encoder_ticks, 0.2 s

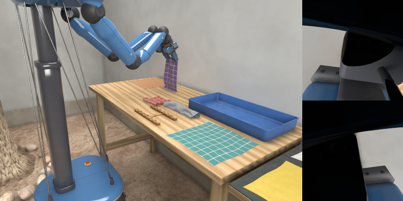R joints -15 38 90 -6 -94 -78, 712 -75 248, 55 3 -83, 83 -1 55, 3. L joints -20 40 87 -9 -93 -73, 710 23 252, 56 -3 -83, -83 0 -56, 4. Torso joints 670. Base. Camera -301 -1316 478, 52 79 -32, 84 -54 1
1881,2476,3070,1978,977,1166,3,1818,2498,3036,1942,989,1212,4,670,0,0,2048

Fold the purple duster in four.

1887,2510,3030,1982,989,1163,6,1825,2531,2997,1943,1002,1207,6,670,0,0,2048
